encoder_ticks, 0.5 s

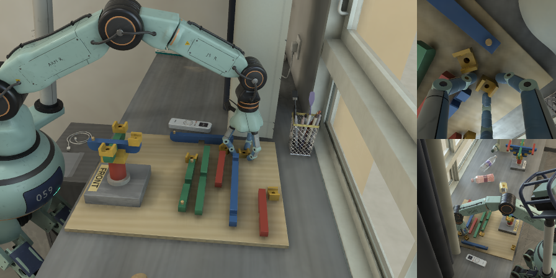R joints -29 46 64 -5 61 2, 535 309 828, 0 1 -100, 88 48 0, 41, tips 0 -29 147, 24 14 147, -24 14 147. Torso joints 186. Base. Camera 801 -591 1466, -33 77 -54, 91 41 3
1718,2569,2774,1987,2741,2076,41,0,-29,147,24,14,147,-24,14,147,186,0,0,2048

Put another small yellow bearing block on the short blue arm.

1719,2569,2775,1987,2740,2076,28,0,-20,147,18,10,147,-19,11,147,186,0,0,2048
